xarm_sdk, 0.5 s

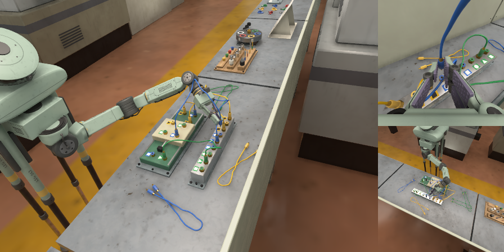R 829 390 155, 75 -44 -50, -53 -85 -4, 13. Base. Camera 1173 -489 893, -38 67 -63, 90 43 -9
arm.set_servo_cartesian([829.2, 390.1, 155.2, -175.3, -60.2, -36.1])
arm.set_gripper_position(91)
base.move(0.0, 0.0, 0.0)

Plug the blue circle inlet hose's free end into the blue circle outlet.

arm.set_servo_cartesian([811.0, 383.8, 210.0, -175.3, -60.2, -36.0])
arm.set_gripper_position(0)
base.move(0.1, 0.0, 0.0)
